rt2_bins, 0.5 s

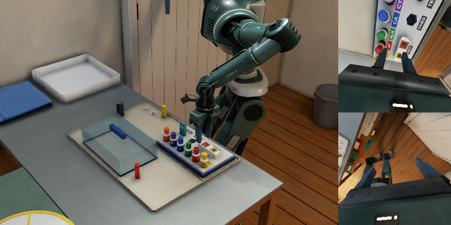R 306 -295 350, 0 0 -100, 0 -100 0, 110. L 190 470 110, 0 0 -100, -75 -66 0, 40. Base. Camera 353 1710 985, -2 -85 -53, -100 3 0

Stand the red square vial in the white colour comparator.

0 128 128 128 128 128 128 0 216 164 129 128 128 151 162 128 128 128
